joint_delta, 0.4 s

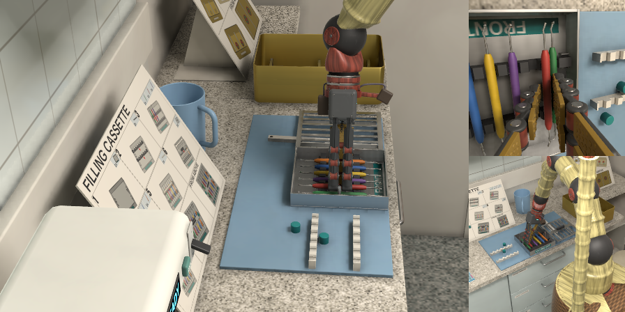R joints 27 34 37 78 32 41 -38, 596 -180 47, 9 34 -94, 24 90 35, 15. Torso joints 387. Camera 934 1060 884, -9 -85 -52, -99 13 -4

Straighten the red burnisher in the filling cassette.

R422480478545254409777500
